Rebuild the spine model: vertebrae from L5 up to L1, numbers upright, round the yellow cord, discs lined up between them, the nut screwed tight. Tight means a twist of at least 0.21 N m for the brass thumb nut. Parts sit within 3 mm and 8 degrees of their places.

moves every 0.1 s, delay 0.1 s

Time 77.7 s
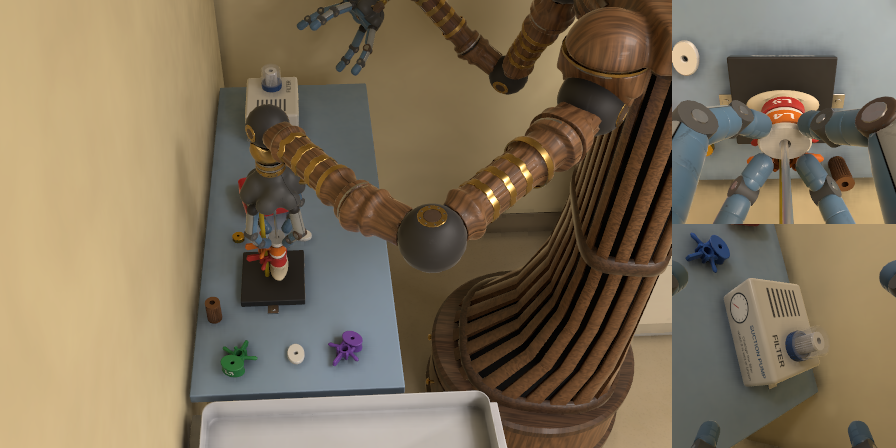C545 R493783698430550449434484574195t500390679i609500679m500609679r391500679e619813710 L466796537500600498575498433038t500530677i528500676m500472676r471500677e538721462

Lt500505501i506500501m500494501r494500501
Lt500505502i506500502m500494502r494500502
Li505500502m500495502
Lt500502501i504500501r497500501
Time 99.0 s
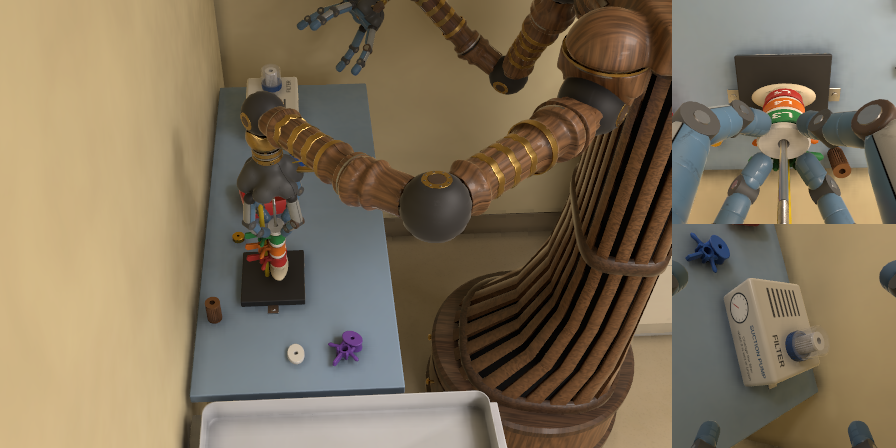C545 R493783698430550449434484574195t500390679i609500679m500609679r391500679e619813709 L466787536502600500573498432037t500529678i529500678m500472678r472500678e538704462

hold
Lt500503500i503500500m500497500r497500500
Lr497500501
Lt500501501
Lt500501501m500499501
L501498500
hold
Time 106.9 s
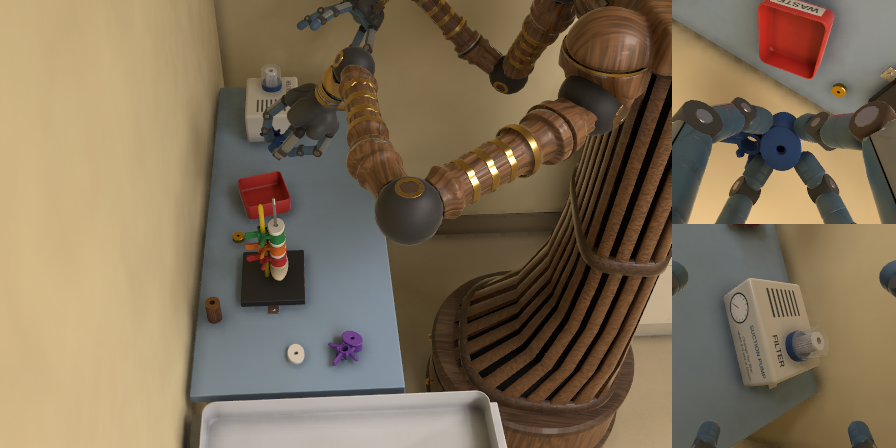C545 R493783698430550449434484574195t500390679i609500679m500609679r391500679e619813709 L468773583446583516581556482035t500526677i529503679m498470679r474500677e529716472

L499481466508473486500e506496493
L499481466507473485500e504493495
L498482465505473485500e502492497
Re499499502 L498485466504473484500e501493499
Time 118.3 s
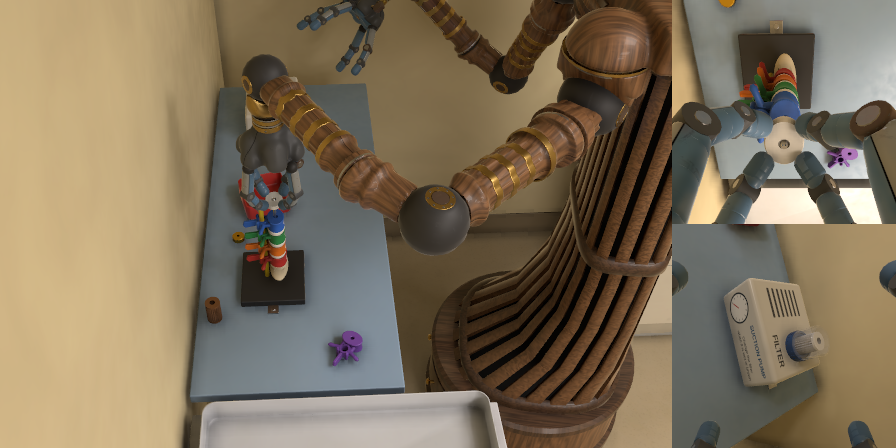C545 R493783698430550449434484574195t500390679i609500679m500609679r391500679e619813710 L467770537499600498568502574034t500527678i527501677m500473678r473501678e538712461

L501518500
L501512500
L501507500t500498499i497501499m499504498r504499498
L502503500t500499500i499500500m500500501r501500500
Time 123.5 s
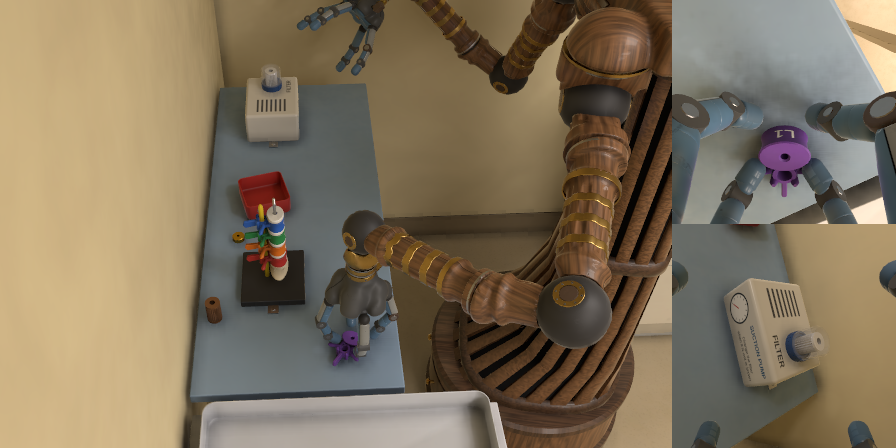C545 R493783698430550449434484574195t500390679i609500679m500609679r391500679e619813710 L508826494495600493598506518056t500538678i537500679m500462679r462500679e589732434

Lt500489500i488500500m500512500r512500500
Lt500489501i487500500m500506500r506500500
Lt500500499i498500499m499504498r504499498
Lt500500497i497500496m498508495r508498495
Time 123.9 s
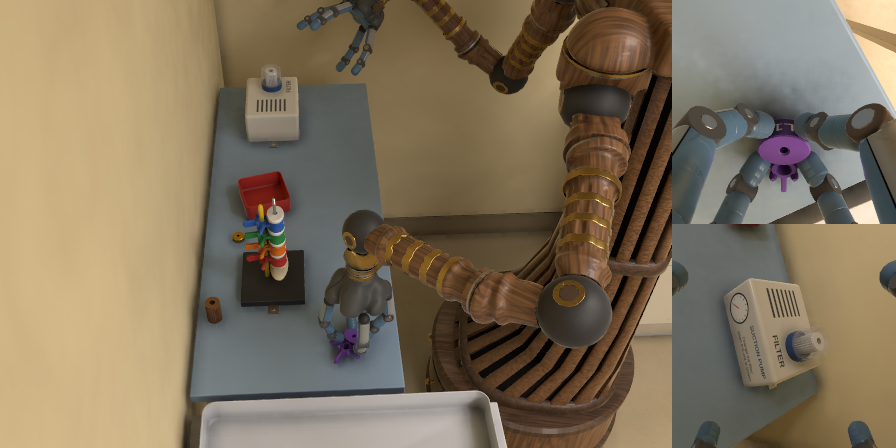C545 R493783698430550449434484574195t500390679i609500679m500609679r391500679e619813710 L508826494495600493598506518035t500525680i525500680m502470680r470502680e589731434

Lt500498496i494500494m498512493r512499493
Lm498511495r511498495
Lt500497499m498509496
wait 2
L501490501
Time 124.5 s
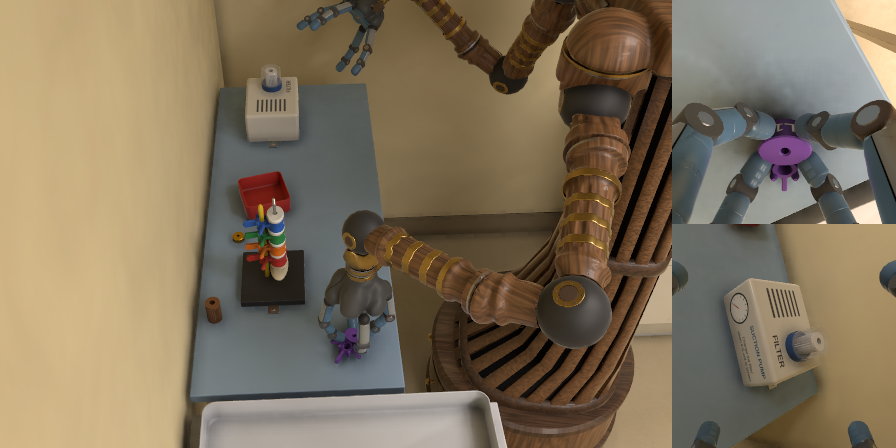C545 R493783698430550449434484574195t500390679i609500679m500609679r391500679e619813710 L508826494495600493598506518034t500526677i525501677m502472678r471503679e589732434

L500479502i494498498
L497468505498503504500
L493461510496507508500e496477498
L489455516494512514500i494499497
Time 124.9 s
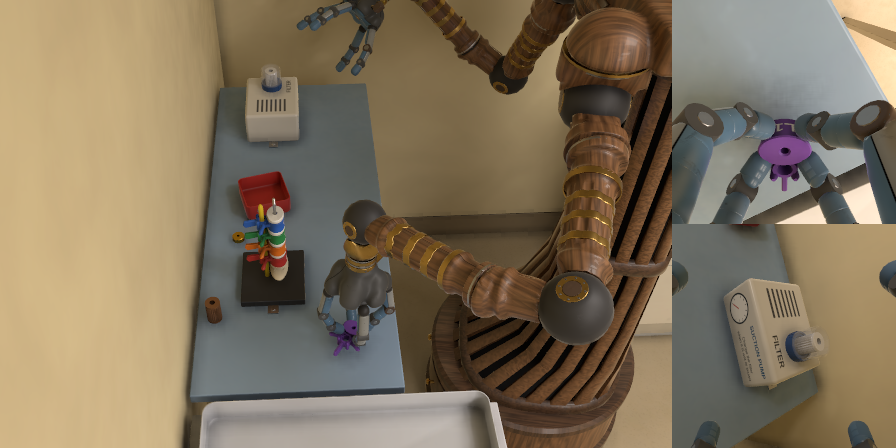C545 R492783698430550449434484574195t500390679i609500679m500609679r391500679e619813710 L507818494492599492598509516034t500526677i525501677m502472678r471503679e589728433

L485452521492516519500
L483451523490519519500
L481451524490520517500e487474503
L479453526493519511500e483470505
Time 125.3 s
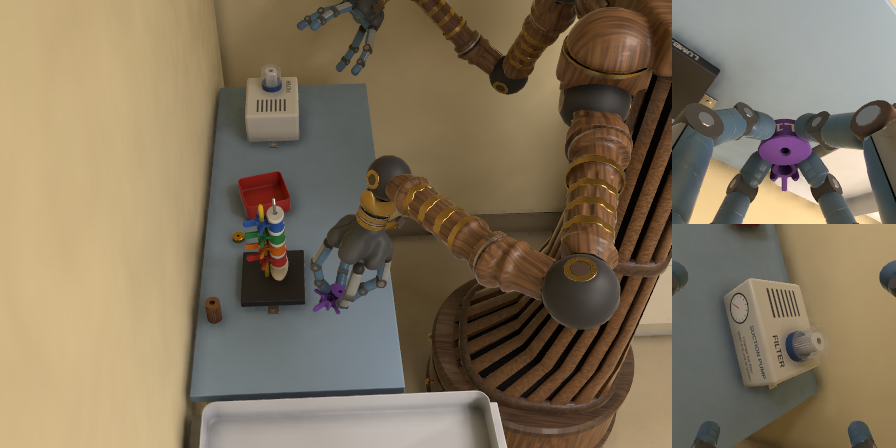C545 R493783698430550449434484574195t500390679i609500679m500609679r391500679e619813709 L501800501469594486595530495034t500526677i525501677m502472678r471503679e588717432

Re499499501 L477454526495518504500e476465509
L474455527496519496500r511497495
L472456528498519489500
L470460531500519482500
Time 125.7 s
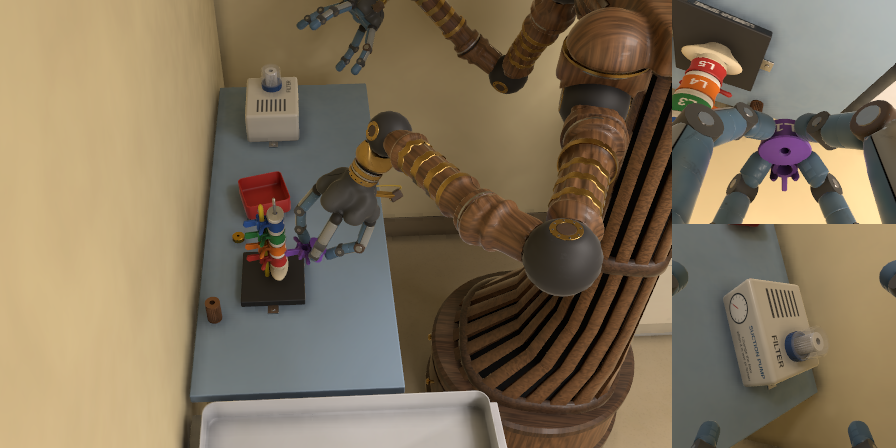C545 R492783698430550449434484574195t500390679i609500679m500609679r391500679e619813710 L490779512454588488585539465034t500526677i525501677m502472678r471503679e577701436

L468462532500518478500
L468470534501516480500
L469480533502513483500
L477492526501508490500e460498532
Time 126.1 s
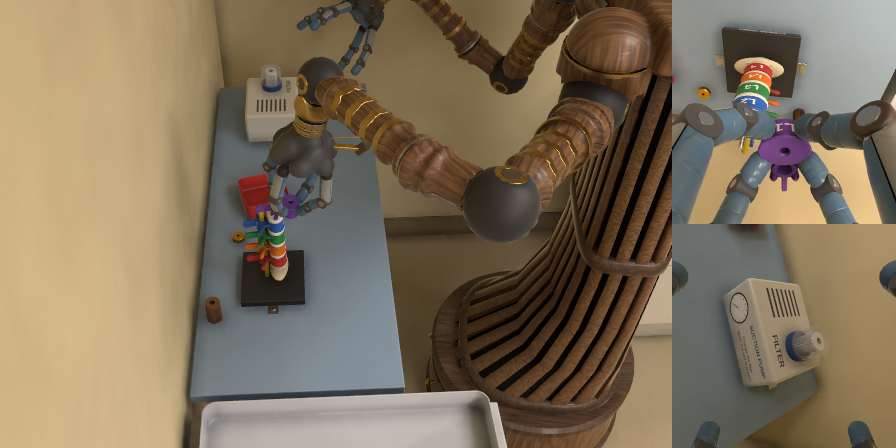C545 R492783698430550449435484574195t500390679i609500679m500609679r391500679e619813709 L475761528482598498578513439034t500526677i525501677m502472678r471503679e555690450

L485500518500503497500
L494501508
hold
hold
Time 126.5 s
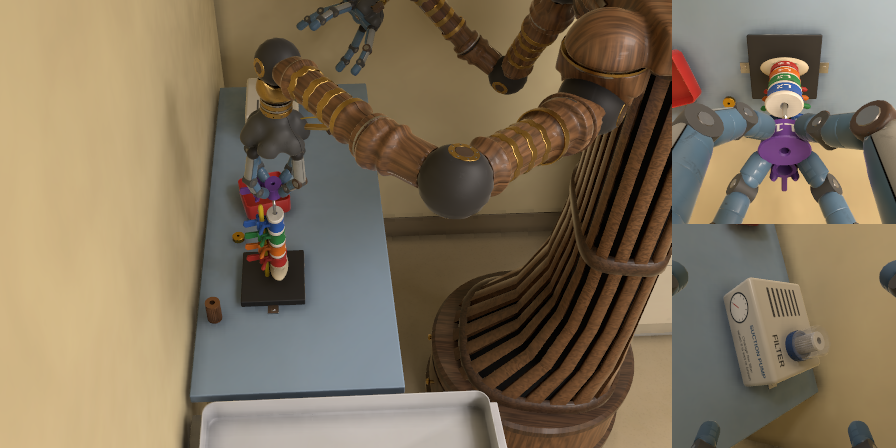C545 R492783698430550449434484574195t500390679i609500679m500609679r391500679e619813710 L467760537492600499574506433034t500526677i525501677m502472678r471503679e544689459

hold
hold
Lr511496495
L501502500499500501500
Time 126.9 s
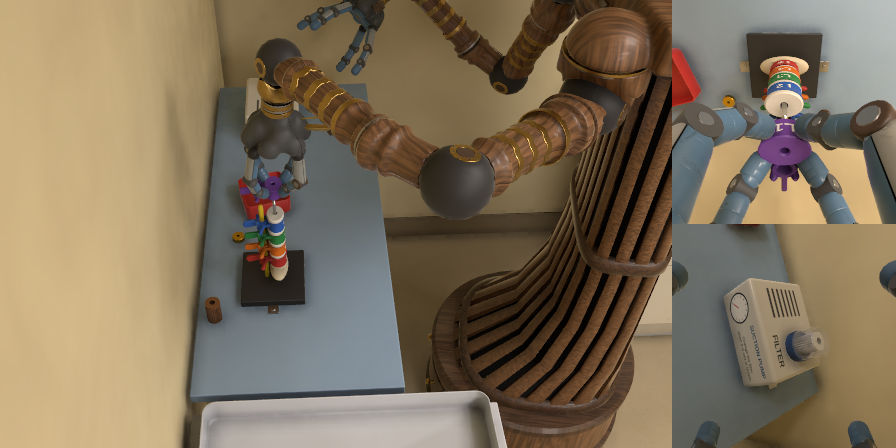C545 R493783698430550449434484574195t500390679i609500679m500609679r391500679e619813710 L467760537491600500574506433034t500526677i525501677m502472678r471503679e544689459

L501506500499500503500
L501509501499500503500
L501510500
L501511500
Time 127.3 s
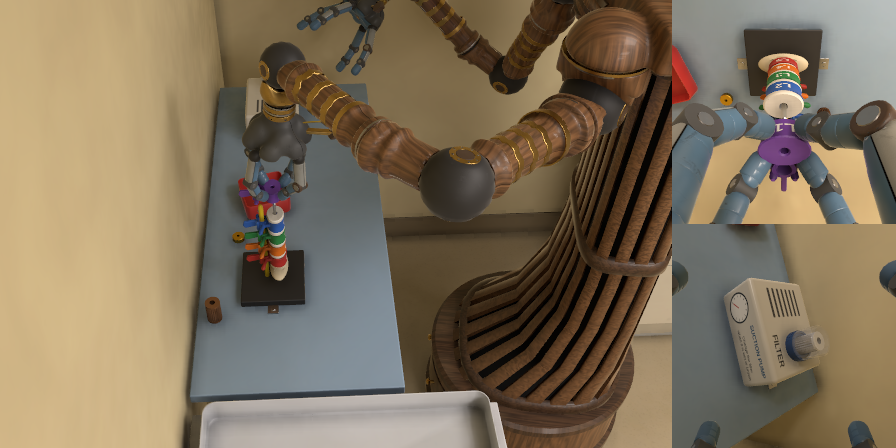C545 R493783698430550449434484574195t500390679i609500679m500609679r391500679e619813710 L467762537488599498574508433034t500526677i525501677m502472678r471502679e544690459

L501513500
L502514500
L502515500r511497495e496507502
L501514500e496504503
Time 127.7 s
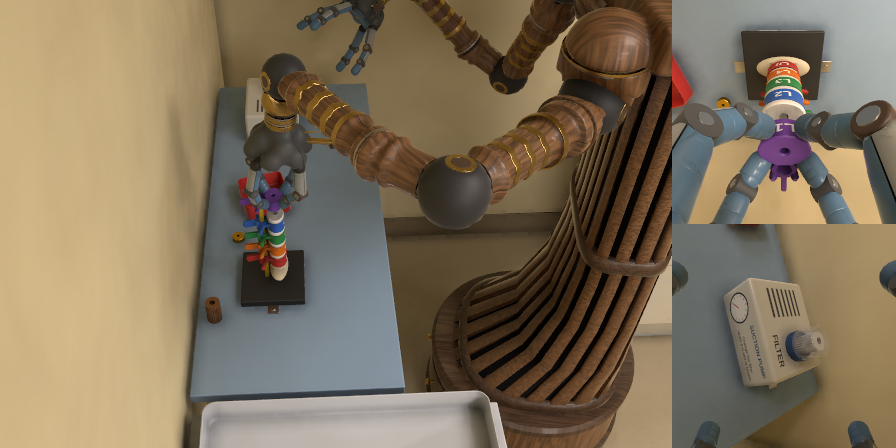C545 R493783698430550449434484574195t500390679i609500679m500609679r391500679e619813710 L467769537488599498574508433034t500526677i525501677m502472678r471502679e543694458

L501511501e497507501
L502507500t500498499i497499499m499504498r505498498e497508501
L502503500t500499500i499500500m500500501r500499500e498504501
L503500500t500501500i501500500m500499500r499500500e499500501
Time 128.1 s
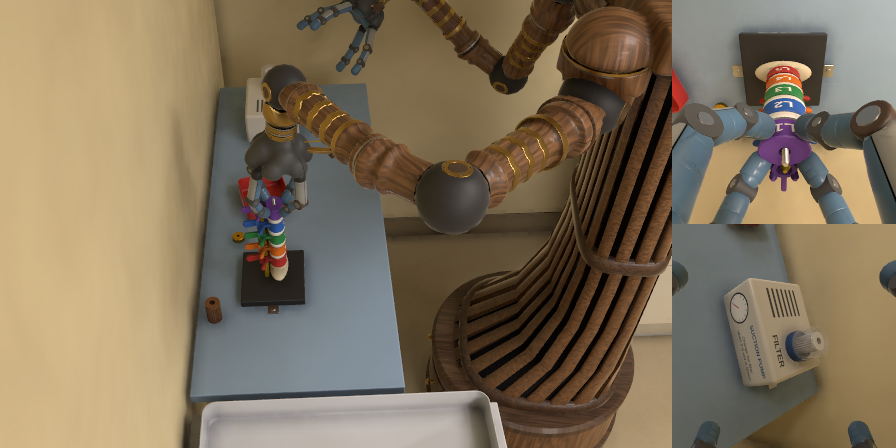C545 R493783698430550449434484574195t500390679i609500679m500609679r391500679e619813709 L467774537488599498574508433034t500526677i525501677m502472678r471502679e543696458

L505499500t500502500i502500500m500499500r499500500
L506499500t500503500i503500500m500498500r498500500
L507498500t500503500i503500500m500498499r498500499
L506498500t500510501i510500501m500492499r492500499
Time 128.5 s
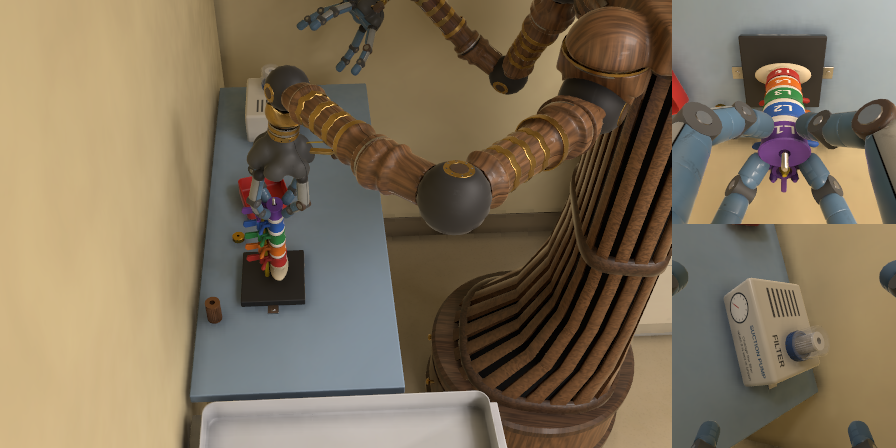C545 R493783698430550449434484574195t500390679i609500679m500609679r391500679e619813709 L468774537488599498574508433040t500528677i527501677m502468679r468501679e543696458

Li511499501m499491499r492500499
Lt500507501m499492499r493499499
Lt500503501m499497500r498499500
Lt500502501m499501501
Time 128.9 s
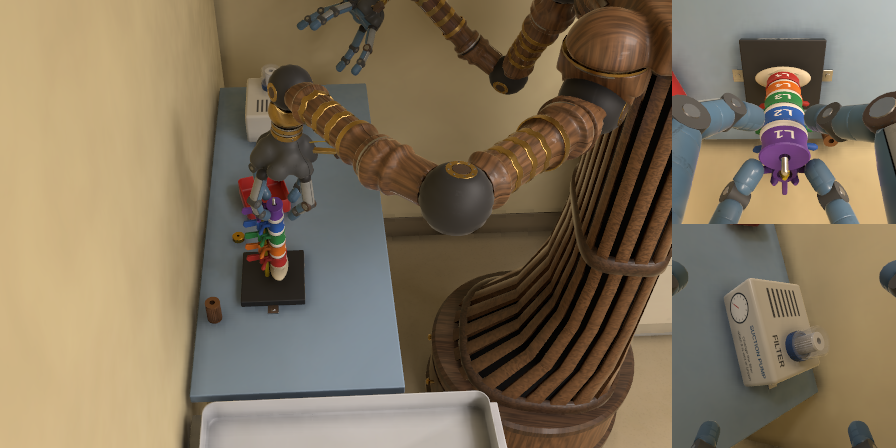C545 R493783698430550449434484574195t500390679i609500679m500609679r391500679e619813709 L470774537488599498574508433058t500538678i537500678m501459678r459501678e544696457

L501499500r502500501
L501497500i501500500
L501486500r501500500
L501472500500499501500t500499500i499500501m500502500r502500500
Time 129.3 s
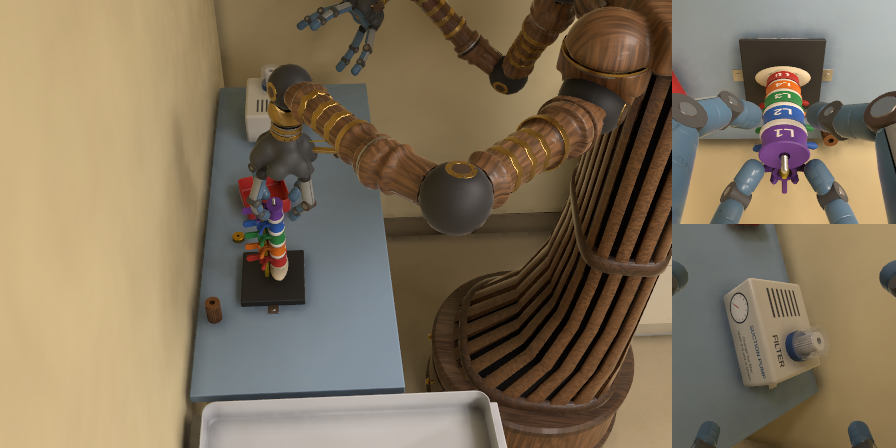C545 R493783698430550449434484574195t500390679i609500679m500609679r391500679e619813709 L469773537488599498574508433059t500539679i539500678m500460679r460500679e544695457

L501458502501494505500t500497499i496500499m500505498r505500498e506477501
L498450505502487509500t500498500i499500500m500503500r503500500e509472500
L492454513505481514500i498500499m500503499r502500499e506477502
L484468521508476517500t500496499i494500498m500506498r506500498
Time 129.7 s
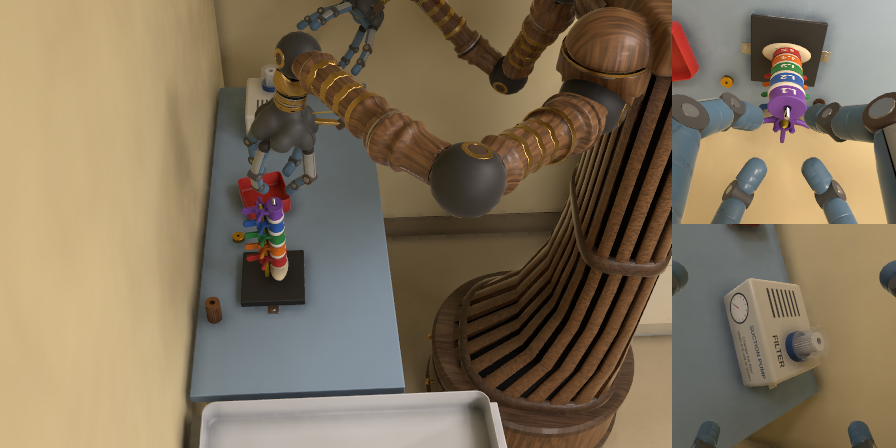C545 R493783698430550449434484574195t500390679i609500679m500609679r391500679e619813709 L468754538478598498581517445054t500537679i537500678m500464678r463500678e547686457

L477493528511473516500t500499500i501500500m501500500r500499500
L472516532514473513500t500497499i497500499m500503499r503500499
L471532532515472507500t500500501i501500502m500499502r499500502e471527519
L474540529515471499500t500500501i501500500m500499500r499500500e467531525
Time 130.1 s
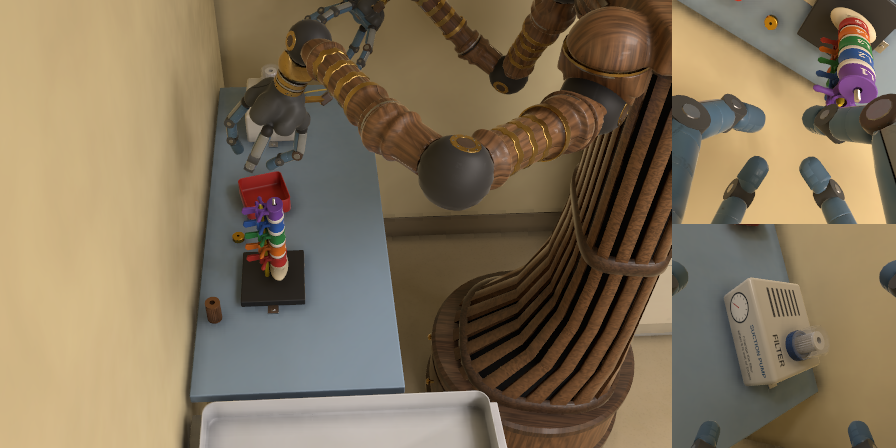C545 R493783698430550449434484574195t500390679i609500679m500609679r391500679e619813709 L456754551458591501590541486048t500535678i535500677m500467677r466500677e543686461

L478541526513472491500t500497499i496500499m500504499r504500499e464533532
L480541522510474484500t500496500i496500501m500503501r503500501e464532537
L482540519507475480500i498500501e465529542
L484540517504476480500t500497501i497500501m500502501r503500501e467527546
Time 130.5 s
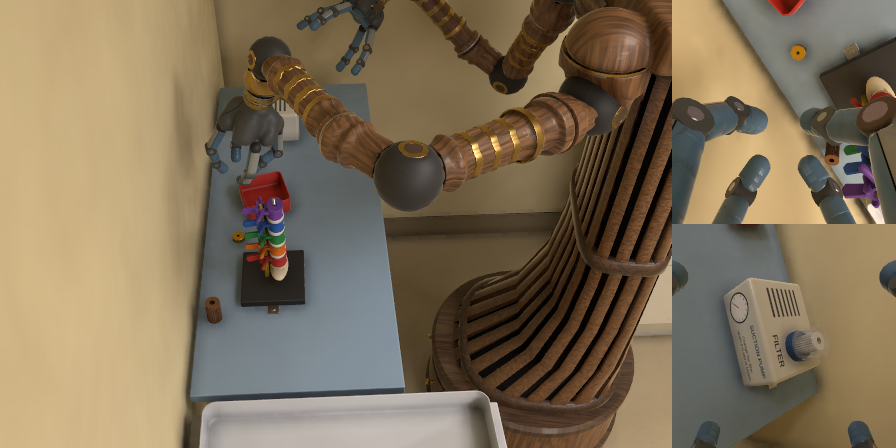C545 R493783698430550449434484574195t500390679i609500679m500609679r391500679e619813710 L446772561475597502592523532043t500532678i532500678m500468679r468500678e528699474

L485543516501479482500t500498500i497500499m500503499r503500499e471528547
L487548514499484486500t500495498i492500497m500508497r508500497e476532544
L493549509499491493500t500499500i499500500m500501500r501500500e487530528
L499549502e496527511
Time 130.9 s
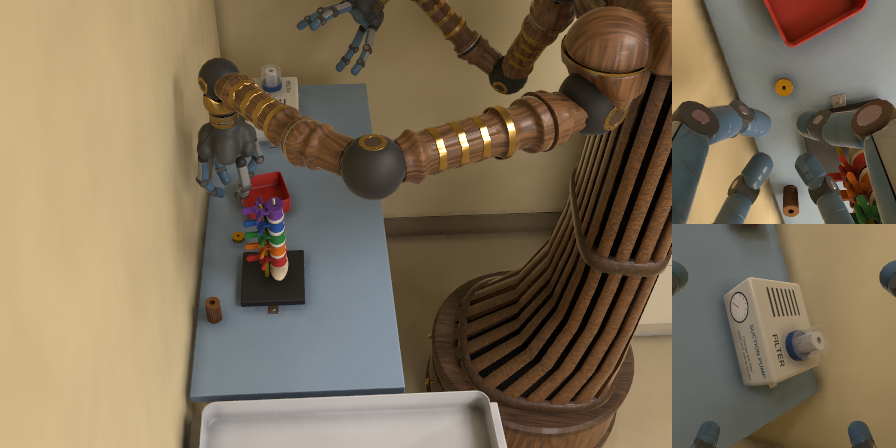C545 R492783698430550449434485574195t500390679i609500679m500609679r391500679e619813709 L440793568500600500581500558034t500528678i527500677m500473677r473500677e515712493

L502547498t500502501e499526505
L502545498i501500501e500527505
L501537499e499522507
L501528500e500516505
